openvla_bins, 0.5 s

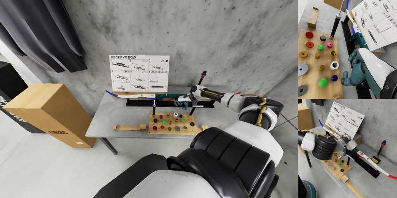R 257 73 827, -6 76 65, -83 -40 39, 24, tips 16 20 107, 16 74 108, 6 44 74, -10 40 66, -21 39 60. Base. Head -34 47. Camera 756, 0 -68 -73

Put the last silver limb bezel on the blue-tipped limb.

105 178 106 133 78 78 63 128 128 128 128 128 128 128 128 128 128 128 128 128 128 128 128 128 128 128 128
